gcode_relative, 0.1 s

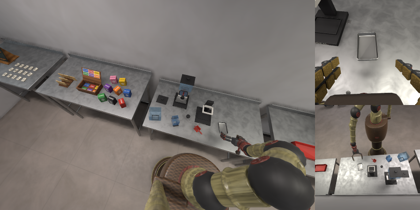R 506 -337 859, 60 11 -79, 18 -98 0, 132. Base. Camera 40 205 1928, 47 15 -87, 29 -96 0

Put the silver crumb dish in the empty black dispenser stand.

G91 G1 X1.9 Y0.6 Z-3.3 A0.0 B0.0 C0.0 S104.0
